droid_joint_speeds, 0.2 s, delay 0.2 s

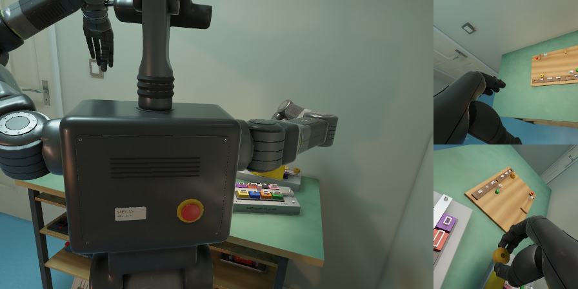R joints 86 58 -87 51 125 -76 -79, 537 -446 159, 2 -1 -100, 39 92 0, 21, tips 15 29 124, 23 65 125, 6 64 125, -10 42 56, -22 42 51. L joints 118 34 -60 106 88 -115 70, 386 123 500, 0 0 -100, -100 0 0, 96, tips 15 12 123, 21 -106 124, 4 -106 125, -13 -107 122, -28 -104 102. Torso joints 312. Base. Camera -529 19 598, 91 -24 -34, -23 -97 9

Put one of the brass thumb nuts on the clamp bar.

[0.10, 0.16, -0.42, -0.06, -0.18, -0.83, -1.71, 0.94, 0.000, 0.000, 0.000, 0.000, 0.000, 0.000, 0.000, 0.000, 0.000, 0.000, 0.000, 0.000, 0.000, 0.000, 0.000, 0.01, 0.00, 0.00, -0.01, 0.00, -0.01, 0.00, 0.00, 0.000, 0.000, 0.000, 0.000, 0.000, 0.000, 0.000, 0.000, 0.000, 0.000, 0.000, 0.000, 0.000, 0.000, 0.000, -0.004, 0.000, 0.000, 0.00]
